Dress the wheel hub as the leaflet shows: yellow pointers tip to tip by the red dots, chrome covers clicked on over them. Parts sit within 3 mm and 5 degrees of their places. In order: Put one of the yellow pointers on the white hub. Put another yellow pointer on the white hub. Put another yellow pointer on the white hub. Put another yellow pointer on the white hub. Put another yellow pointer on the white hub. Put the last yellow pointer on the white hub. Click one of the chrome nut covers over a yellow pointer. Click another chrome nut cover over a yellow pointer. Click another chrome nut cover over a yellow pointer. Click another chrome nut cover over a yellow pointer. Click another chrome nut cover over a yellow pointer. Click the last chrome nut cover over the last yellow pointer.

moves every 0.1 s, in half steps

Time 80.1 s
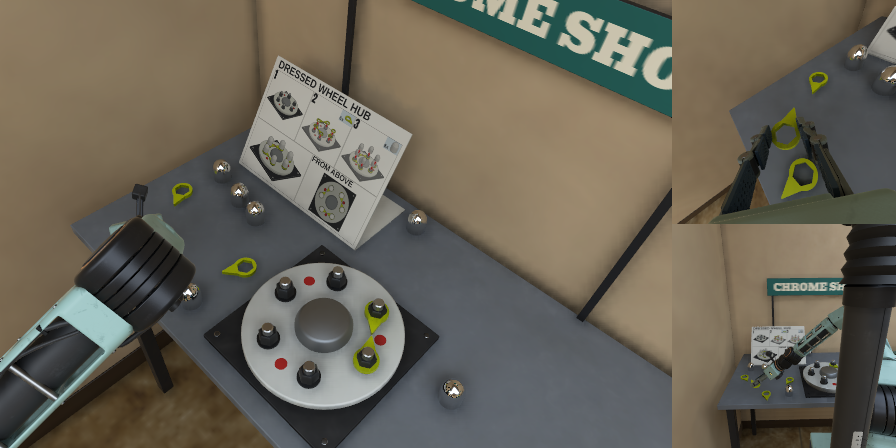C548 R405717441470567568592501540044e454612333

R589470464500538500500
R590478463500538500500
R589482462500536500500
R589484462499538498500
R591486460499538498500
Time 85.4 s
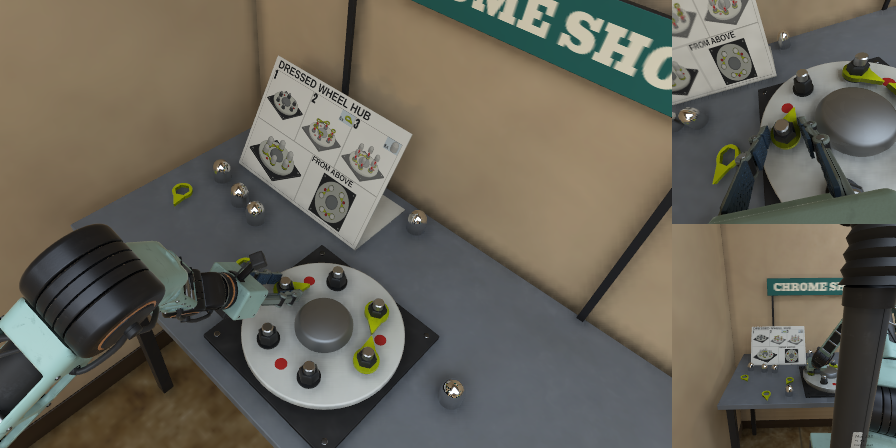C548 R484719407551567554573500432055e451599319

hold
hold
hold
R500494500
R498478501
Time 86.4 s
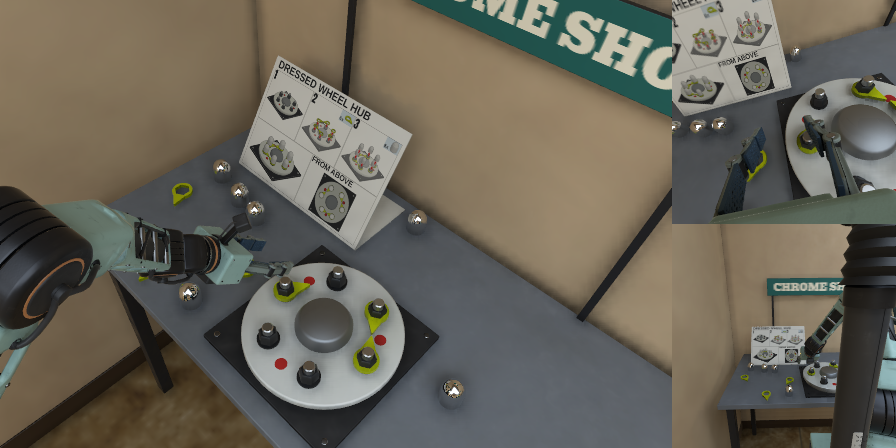C548 R476701415551567554573500432069e438588319

R432480575
R429496578
R427510576500498500500
R427516576
R427520576
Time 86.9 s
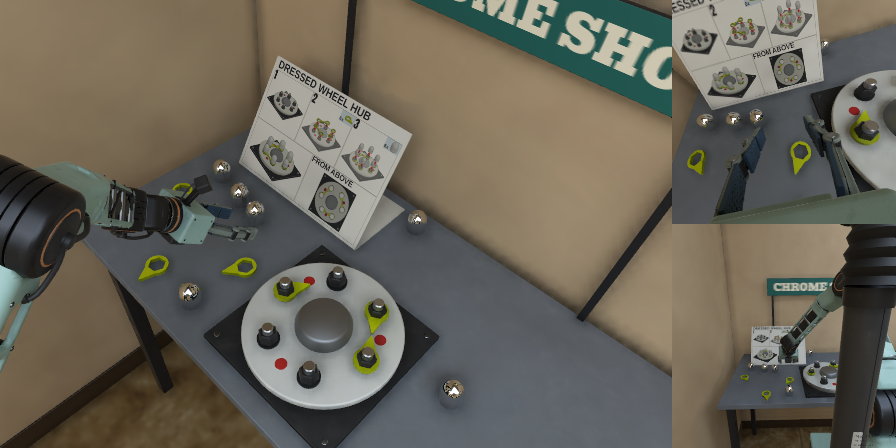C548 R458702434550567554574500432069e431592334

R429520578
R429522575
R429522575
R427520576
R429520578502498499500
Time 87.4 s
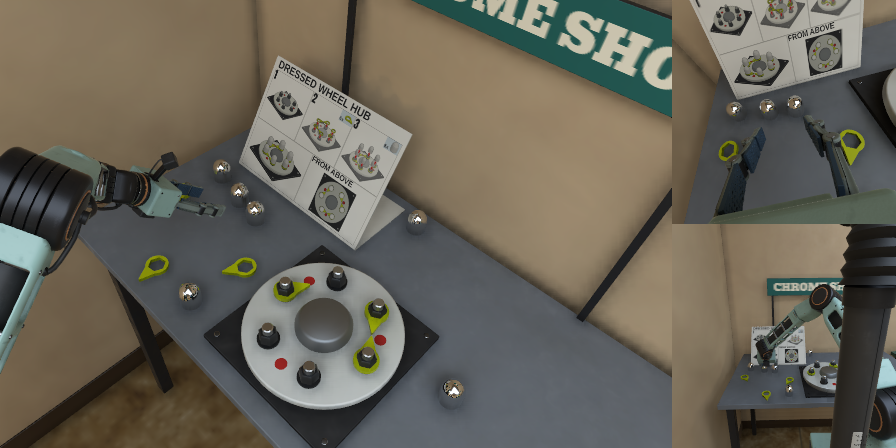C548 R438708454550568554574500432069e424605352

R429522575
R429522575
R429524578501496502500
R433526574
R439530572
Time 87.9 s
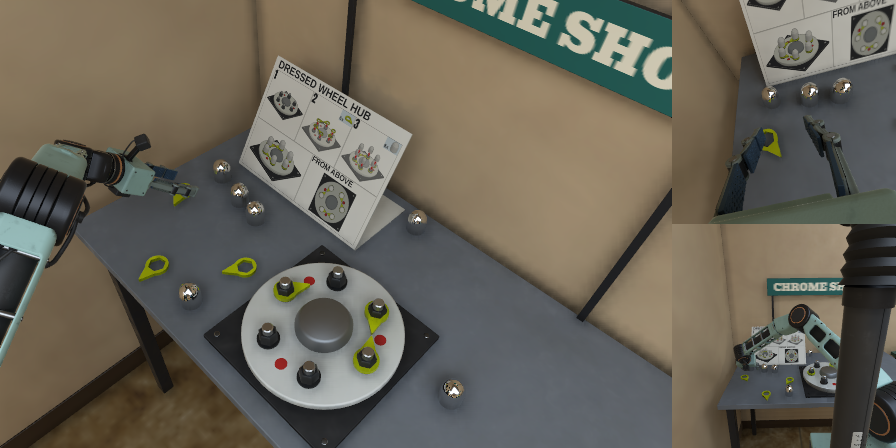C548 R417715477549568554575500433069e413622367

R451532561
R469530544
R485524529
R496516518
R500510507
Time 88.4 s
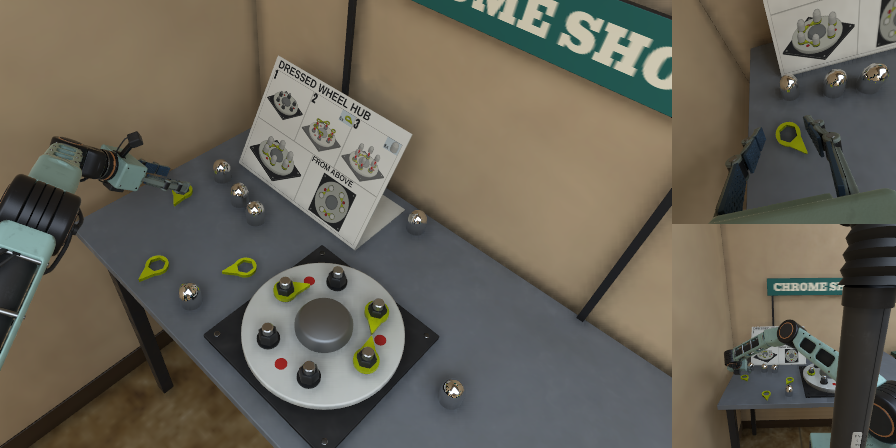C548 R411722486549568555575500433069e405636374

R501504502
hold
hold
R505514504502500499500
R510530507
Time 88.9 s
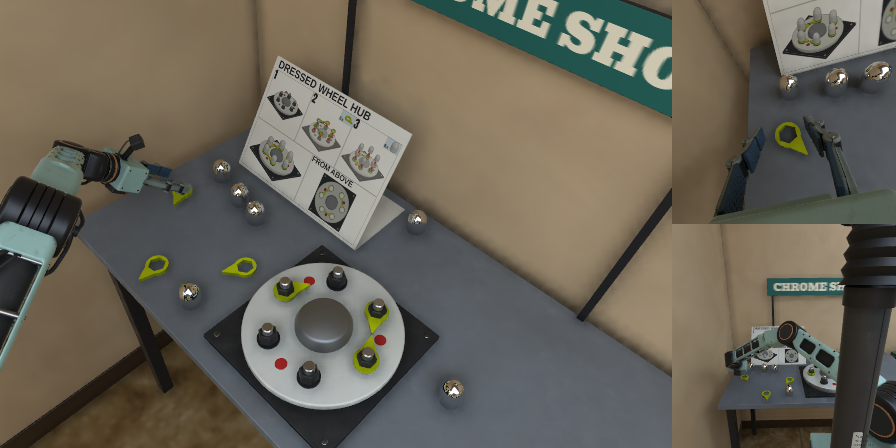C548 R412724486549567556575500434069e405637374

R510538510
R509532508500498500500
R506522505
R505512504
R501508502
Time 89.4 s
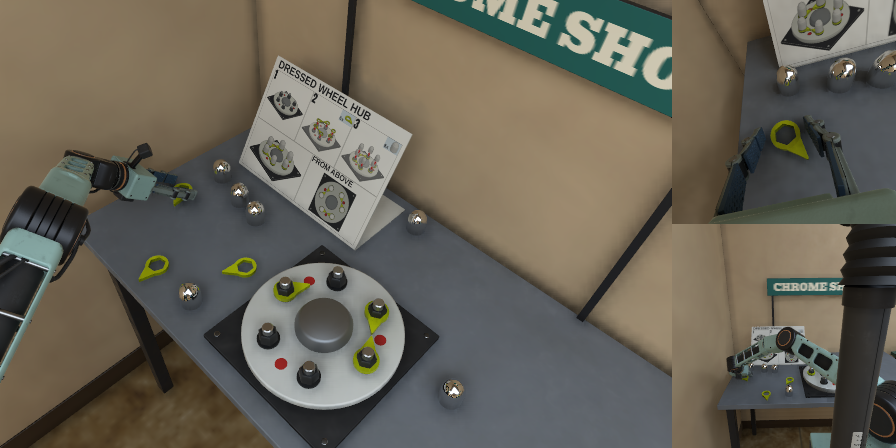C548 R414731488549567556575500434069e405643375

hold
hold
R500498500502500499460
R500498500502500499460
R500500500500500500460
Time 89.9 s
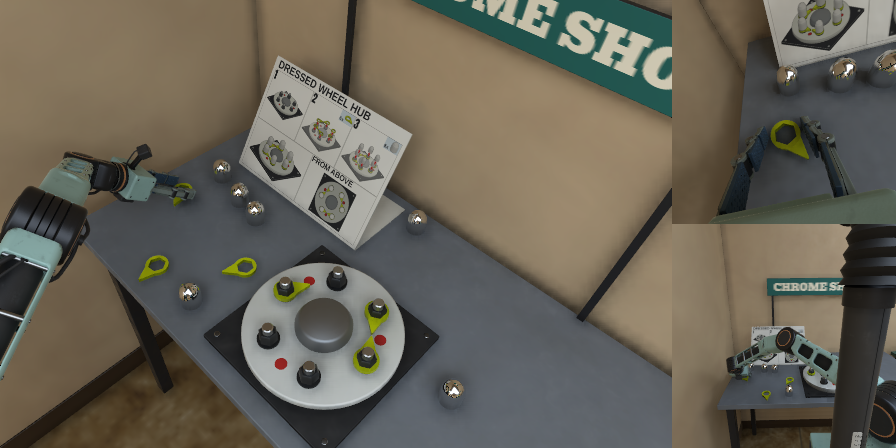C548 R414731488549566556575500434052e405643375

R500500500498500501460
R500500500500500500460
R500502500500500500490
R500500500500500500490
R500500500500500500490
hold
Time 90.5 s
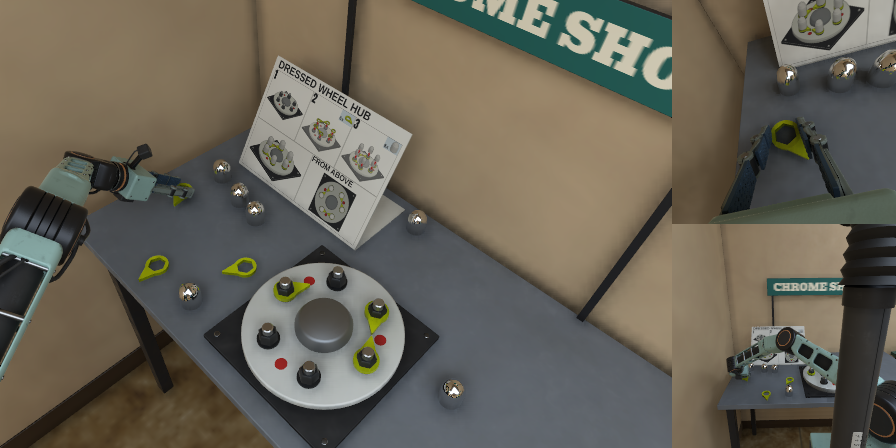C548 R414731488549567556575500434044e405643375

hold
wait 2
R503484498
R507466490500498500500
R520448470500492500500
R531442448500486500500
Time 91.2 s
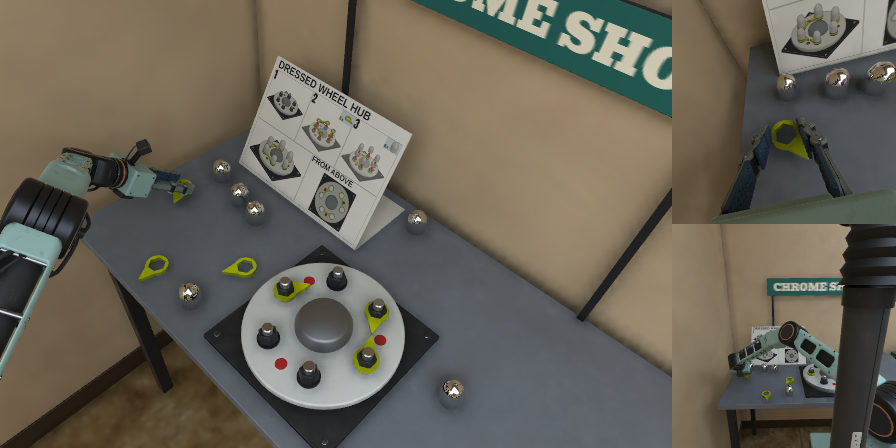C548 R415724485548566558577500436044e408635373

R545448430498482501500
R551460418498480501500
R554472410498478501500e569414426
R555480407497478500500e567428423
R554484410497478500500
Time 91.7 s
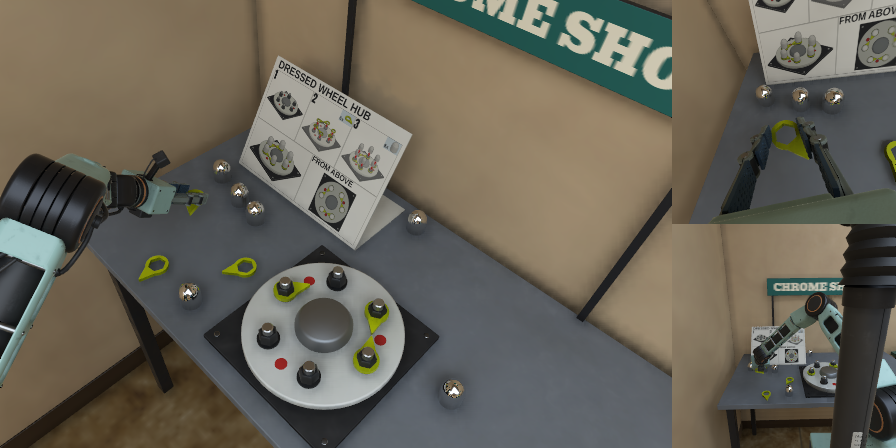C548 R427714466537566566587500451044e426610355

R553488411498476501500
R553490408498476501500
R556490406498476501500
R555490407500476500500
R553490408500476500500
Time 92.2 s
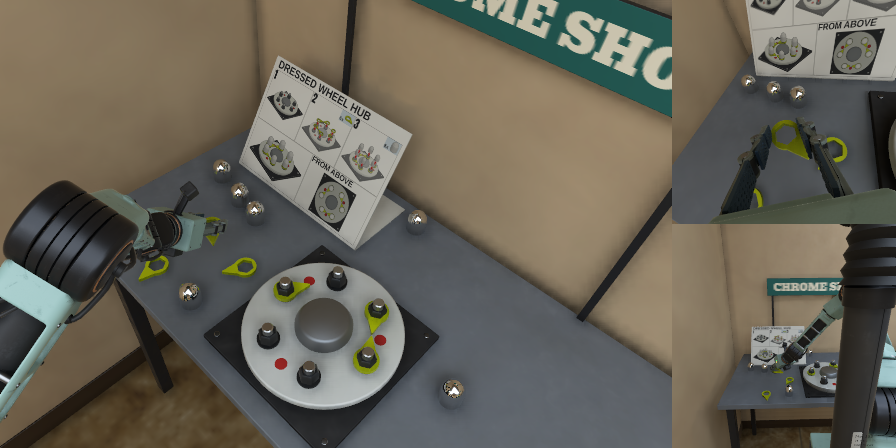C548 R444710439520566572596500473044e444599331

R553488408500474500500
R554488410500474500500
R556488409500476500500
R554488410501476502500
R554488410501476502500
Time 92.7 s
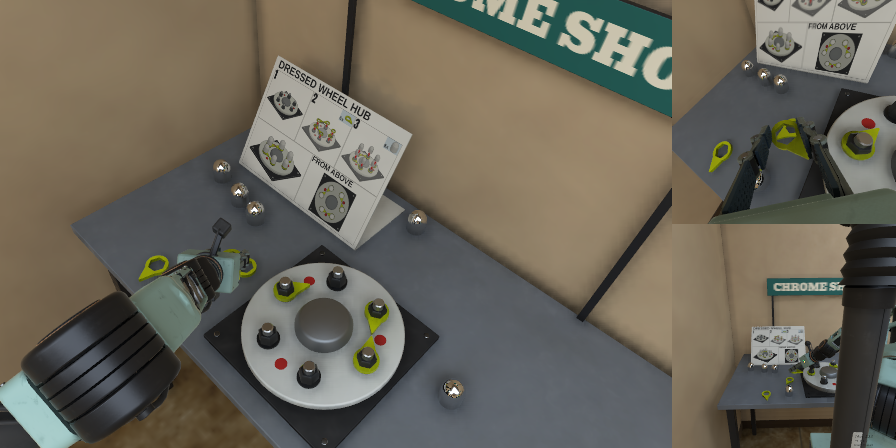C548 R458707414504566575600499495044e460600298

R556490409501474502500
R556490409500474500500
R556490409500476500500
R552492414501478502500
R549496419501478502500e506548412
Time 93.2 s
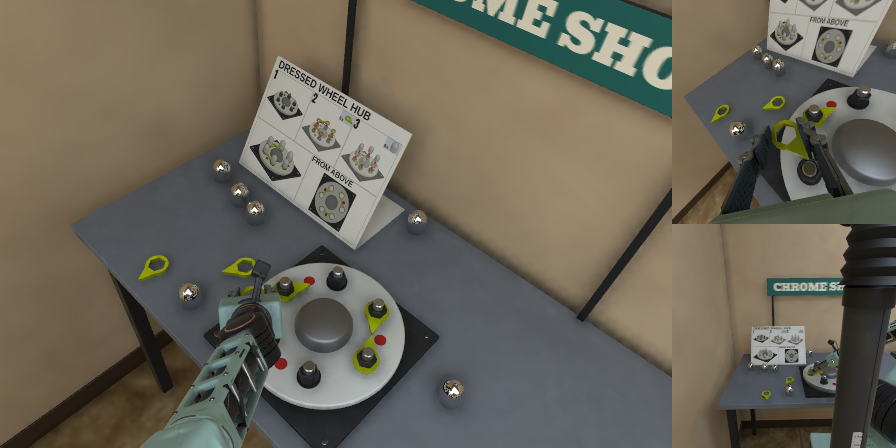C548 R473704390487566574598499518044e465610266

R540502437500482500500e505542438
R527506456500488500500
R514508479
R508508491500498500500
R503506498
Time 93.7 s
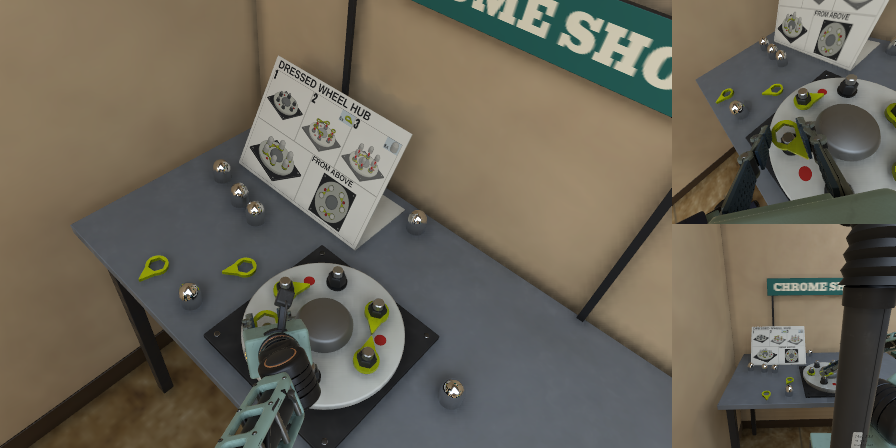C548 R479706379480566573596500527044e466617256

R502502499
hold
hold
hold
R500504500
R501508502500498500500
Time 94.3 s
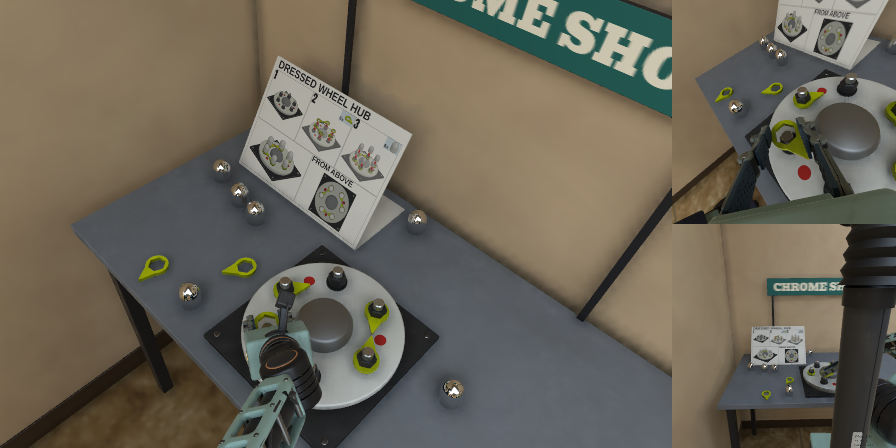C548 R480706379480566573596500527044e466618256

R500512503
R500512503499498498500
R500510500
R502510499
R502512499500498500500
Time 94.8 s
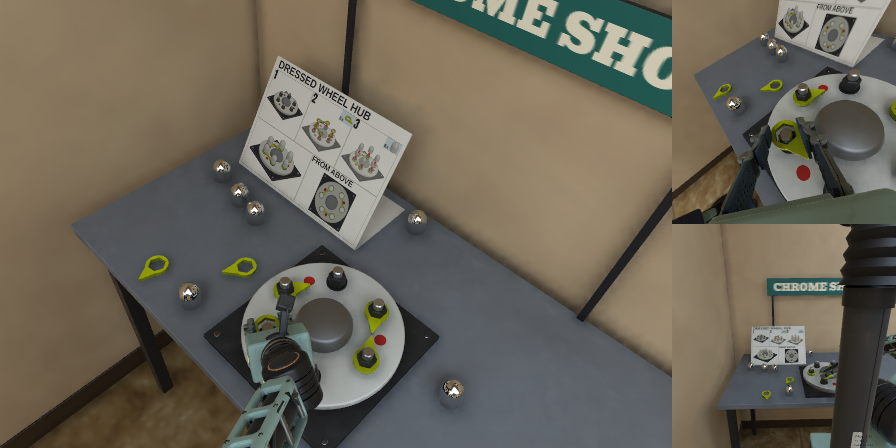C548 R480709379479566572596499529044e467619257

R501512502
R500510500
R500510500
R500512500
R500512500
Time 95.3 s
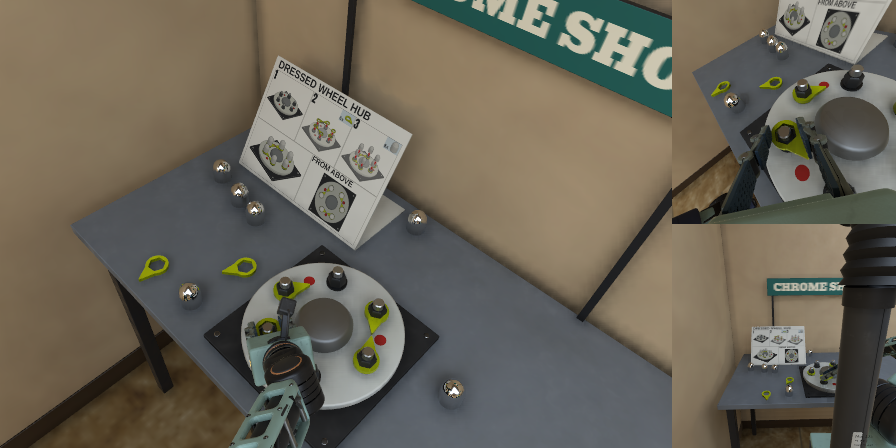C548 R480712380478566572595499530044e469622258

R500510500
R500512503
R500512500
R500510500
R500510500
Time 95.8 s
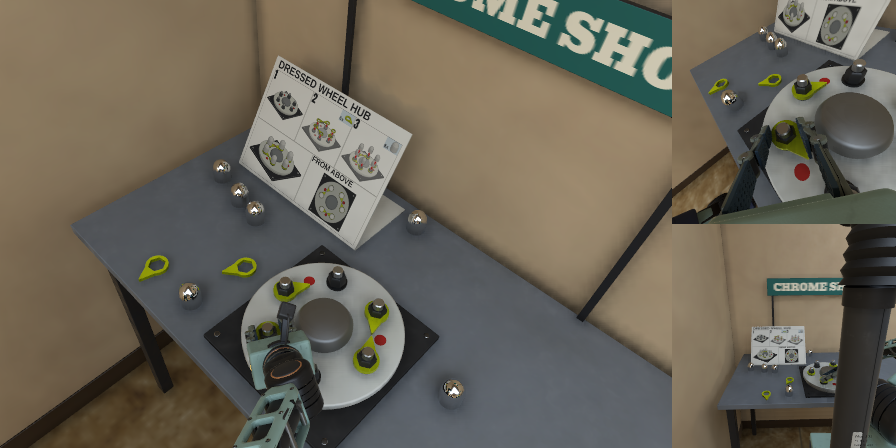C548 R480715379478566572596499530044e470623258

R500512500
R500512500
R500510500
R500506500
hold
hold
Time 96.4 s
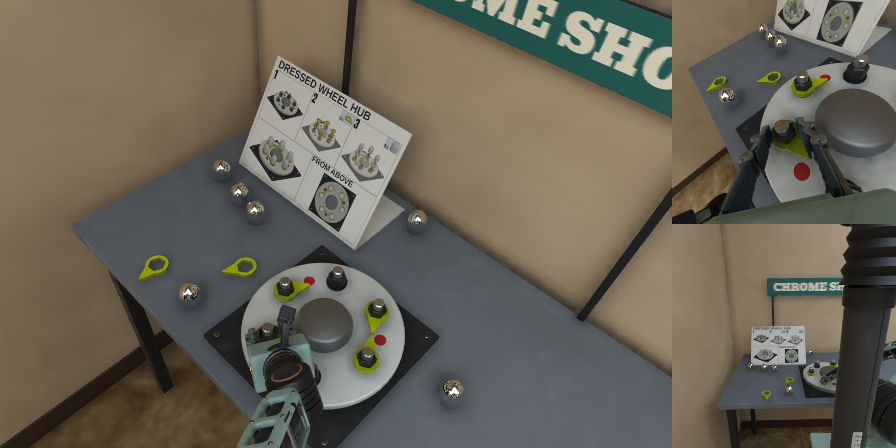C548 R480718380478566572596499530044e471625258

R500502500500500500524
hold
hold
hold
hold
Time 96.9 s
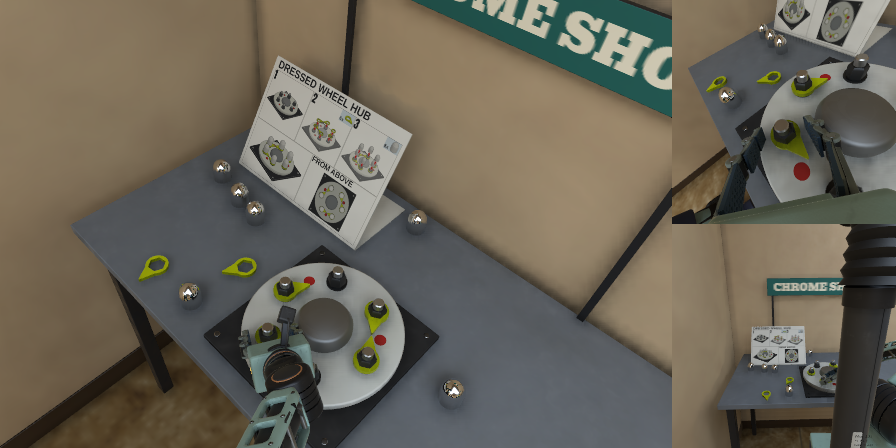C548 R480718379478566572596499530069e471625258

hold
R500490500
R498474501
R492454506500502500500
R478434514500504500500
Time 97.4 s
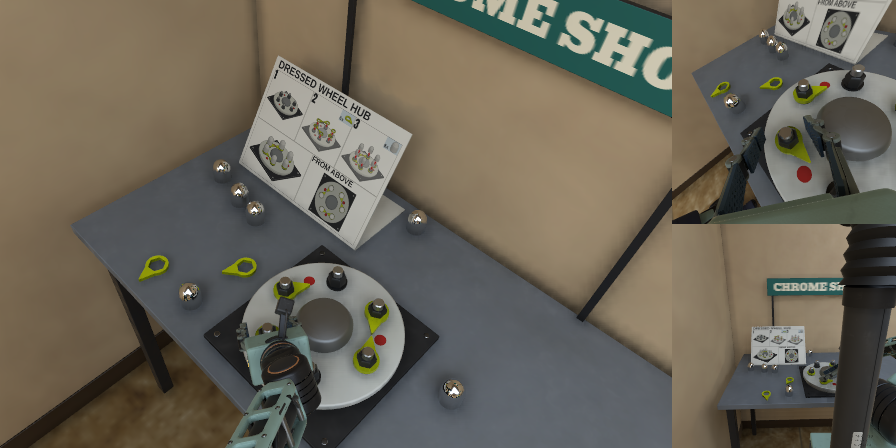C548 R478711380479566572596499528069e469621258

R461430528500506500500e472442509
R439446542500510500500
R423468551500512500500
R416490555500512500500
R414504556501514502500
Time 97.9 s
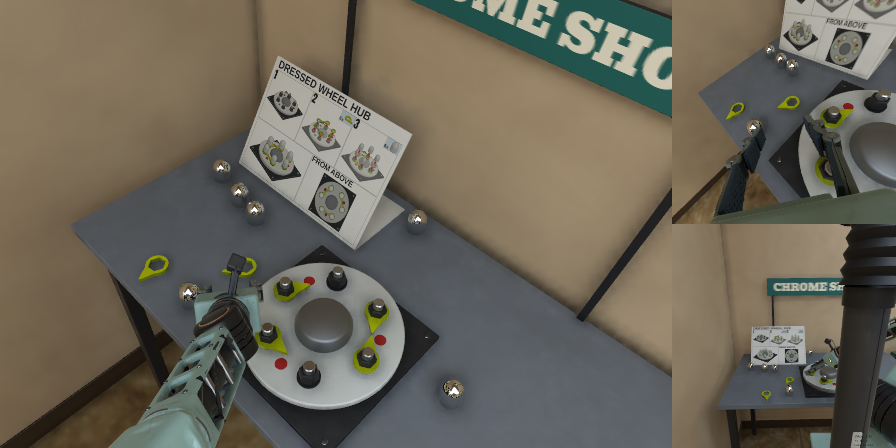C548 R460701393487567573598499519069e461605268

R417516556501514502500
R416524555500512500500
R416526555500512500500
R418528554500514500500e483482612
R416530555500514500500
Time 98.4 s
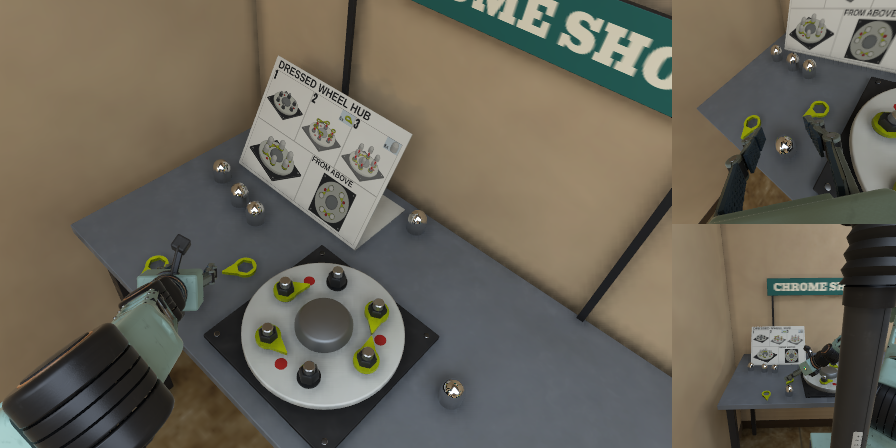C548 R437708407496566575600500506069e459598293

R416530555500512500500
R420530554498512501500
R425532553497512500500
R431536551499512498500
R445536540500508500500
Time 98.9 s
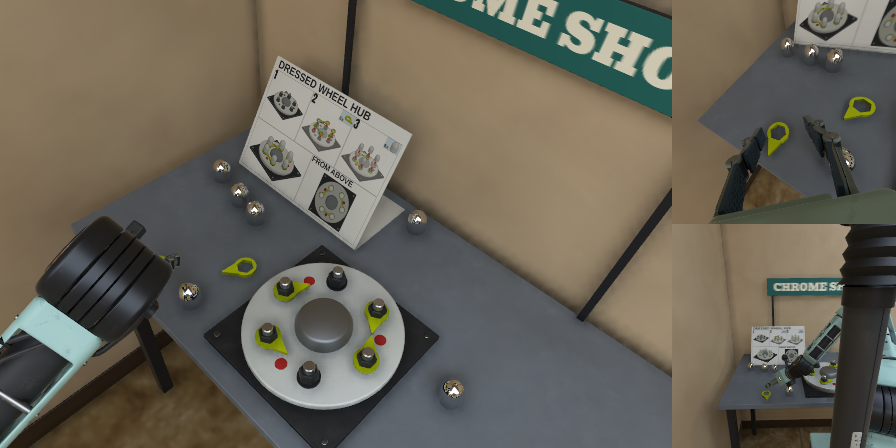C548 R416717421504567574600500495069e452602324

R465532530500506500500
R482522519
R493516510
R498508504
hold
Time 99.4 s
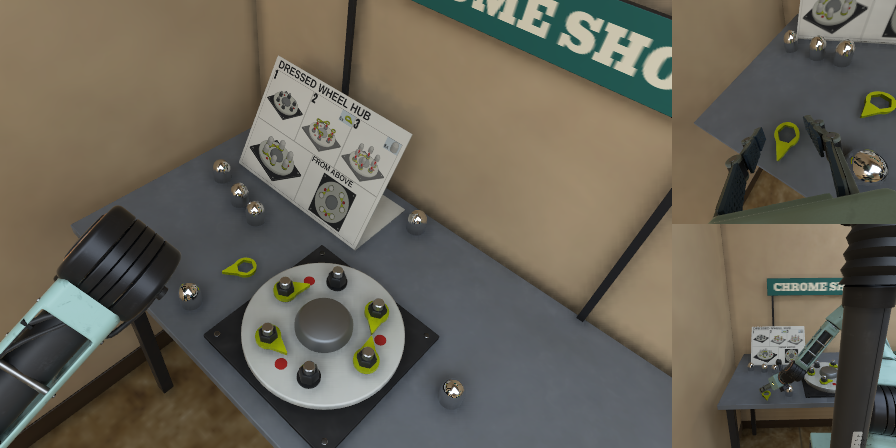C548 R413722425506567574600500493069e451608334

R500500500
hold
hold
R499516506
R499530511
R501536514
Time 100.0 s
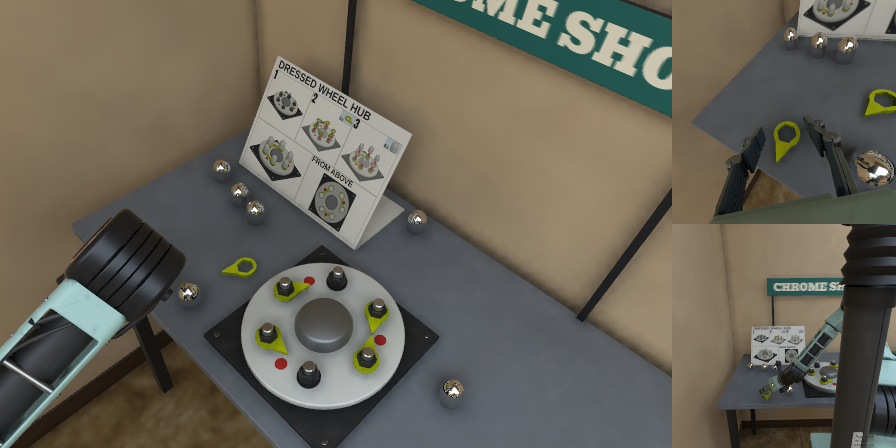C548 R412725426506567574600500493069e452612336

R501530512
R500522507e503520513
R501514504e499508508
R501506502
R500502500
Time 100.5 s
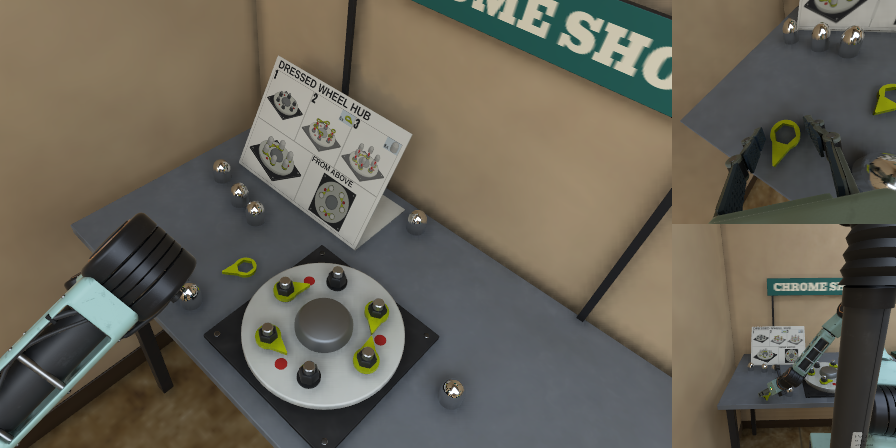C548 R413731428506567574600500493069e452617339

hold
R500500500500500500460
R500500500500500500460
R500500500500500500460
R500500500500500500460
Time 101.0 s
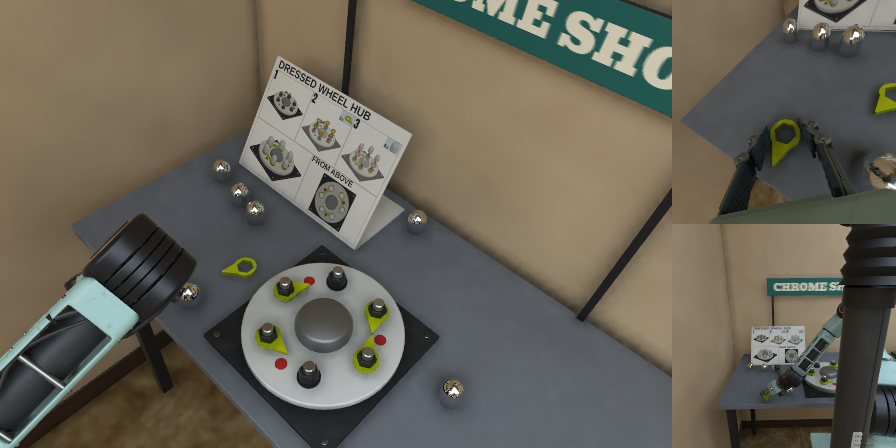C548 R413731428506567574600500493046e452617340

R500500500500500500460
R500500500500500500490
R500500500500500500490
R500500500500500500490
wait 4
R503484500
R512464499500502500500
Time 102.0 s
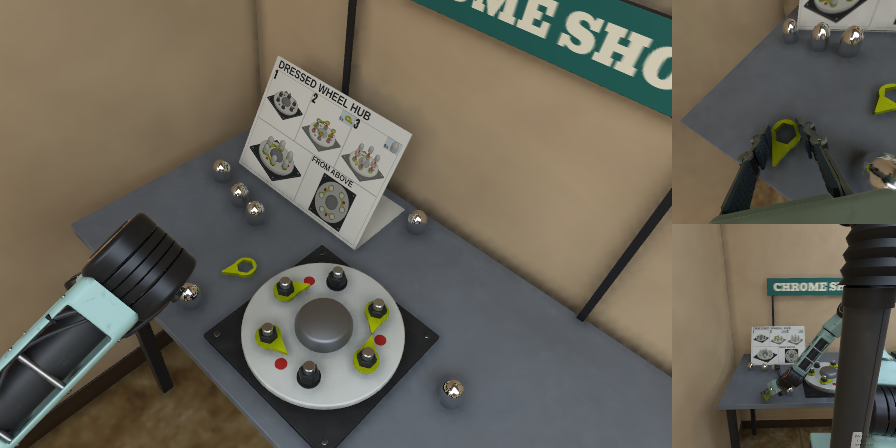C548 R413730428506567574600500493044e452616339

R534448494500508500500
R554442491498512501500
R575444490500514500500
R591452488500518500500
R597462485500520500500
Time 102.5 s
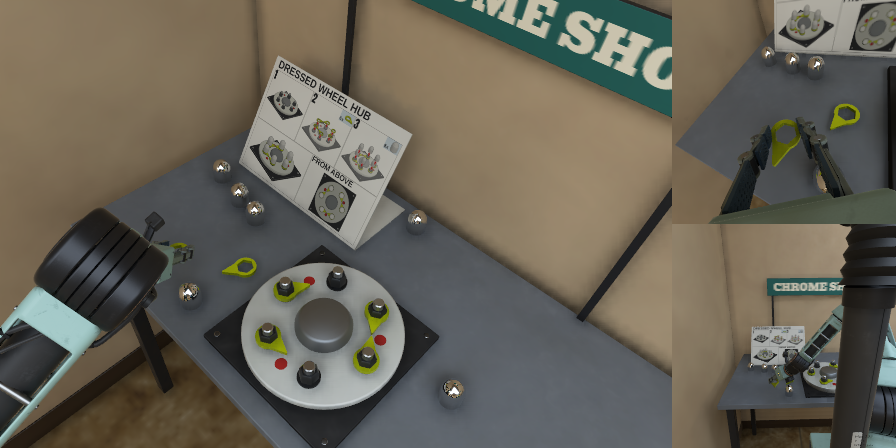C548 R429715426514567573598500481044e450602326

R597468485500520500500
R600474486500520500500
R602476485502520499500
R605478485502520499500
R603478483499522498500
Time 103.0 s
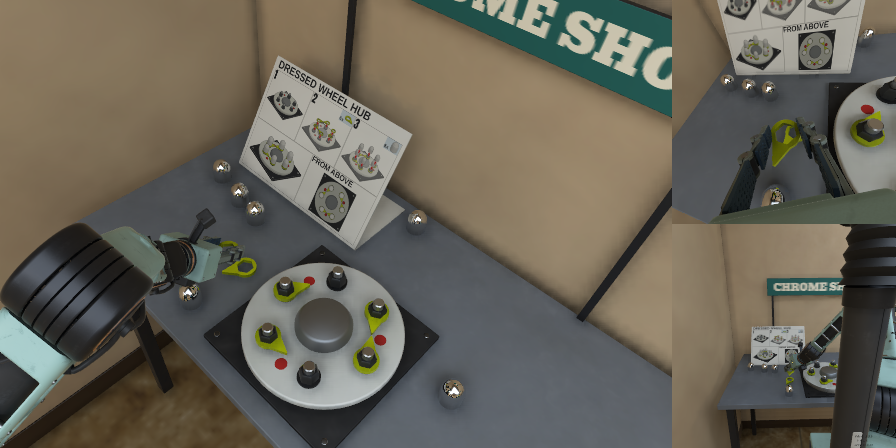C548 R454709423526567570594500465044e450596316

R602480485499522498500
R602478485500522500500
R603478483500520500500
R603478483500520497500
R602482485500522497500
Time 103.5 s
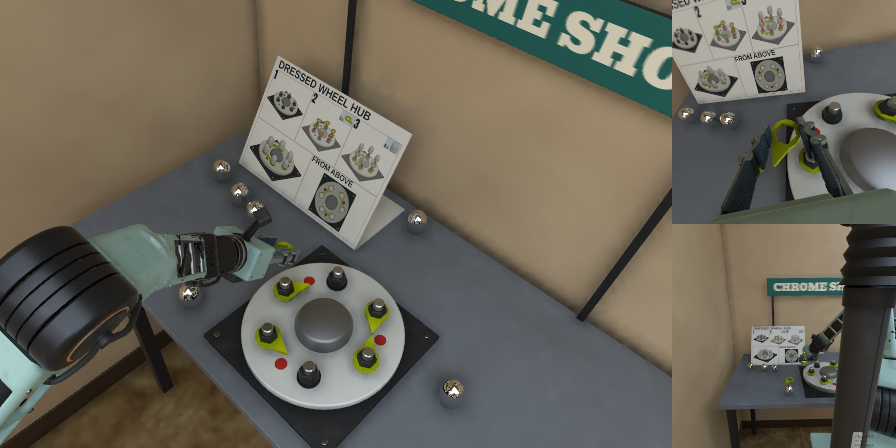C548 R485702418540567563584500446044e448593313

R602486485500522500500
R596496487500520500500e499506518
R589506487499518498500e506514521
R563518490500512497500e515520516
R538522493500508497500e519520508
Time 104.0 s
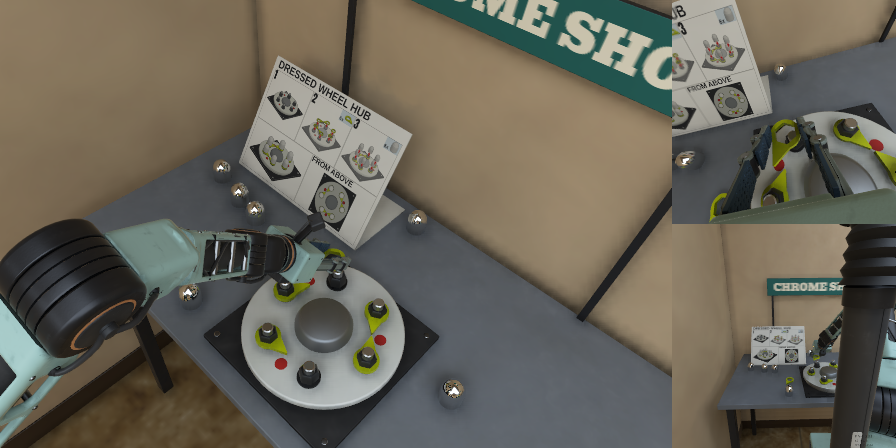C548 R509703415550567555574500433044e449596317

R516518498
R504514499500502500500
R499508498
hold
R500500500
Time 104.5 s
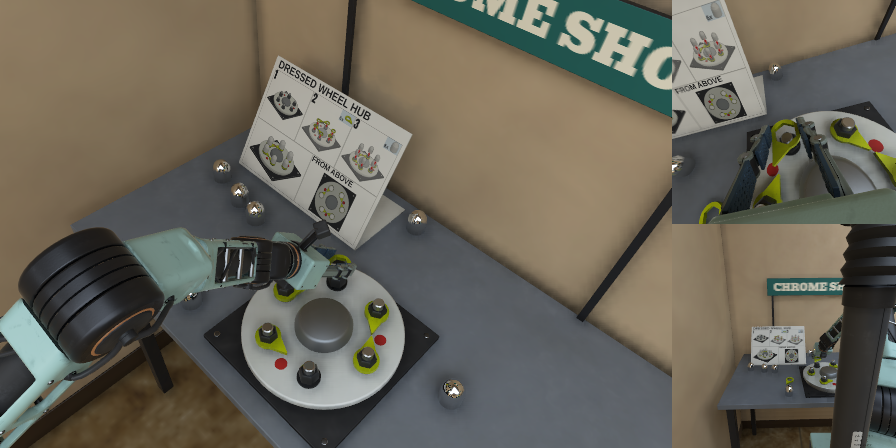C548 R511706415551567554573500431044e452598317

hold
hold
R500504500
R498510501498500501500
R498512501
R498510501
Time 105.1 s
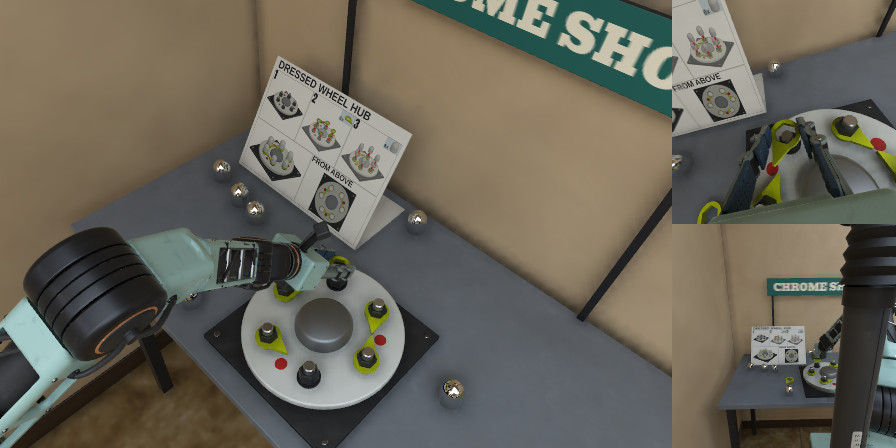C548 R511708415551567554573500431044e452599318

R500510500
R500512500498498501500
R500512500
R500510500
R500510500
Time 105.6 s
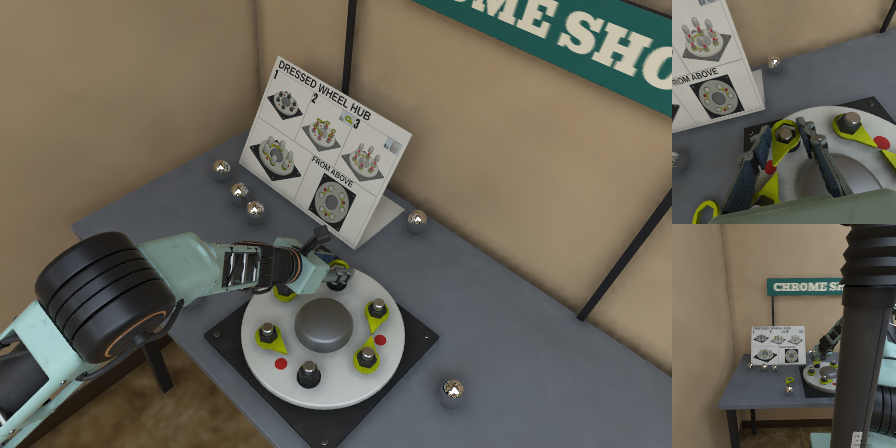C548 R511711415550568554573499432044e454601319

R500510500
R500512500
R500512500
R500510500
R500510500
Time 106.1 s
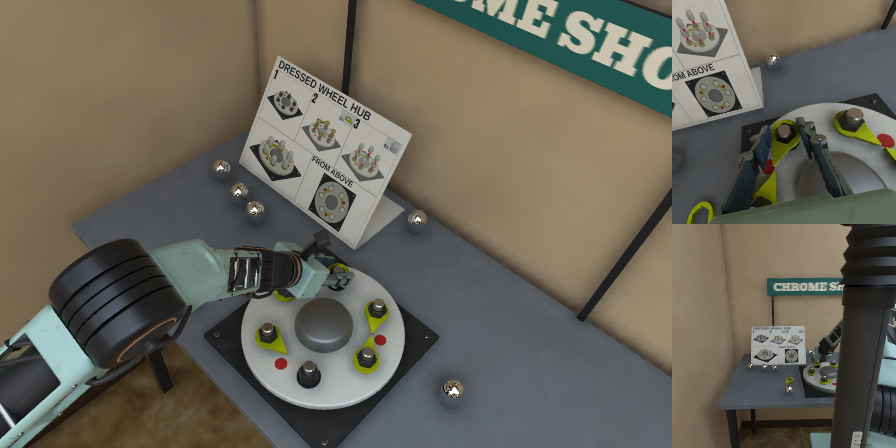C548 R511714415550568554573499432044e456603319

R500510500
R500510500
R500512500
R500512500
R500510500
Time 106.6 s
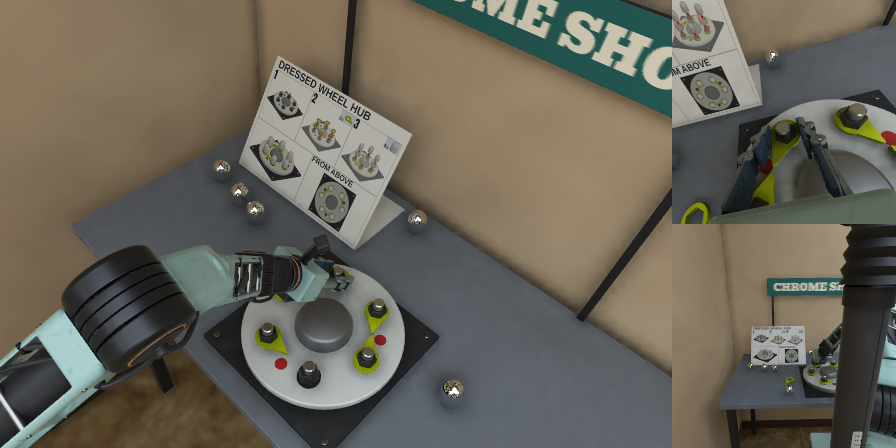C548 R511717415550568554573499432044e458605319

R500510500
R500512500
R500510500
R500506500
hold
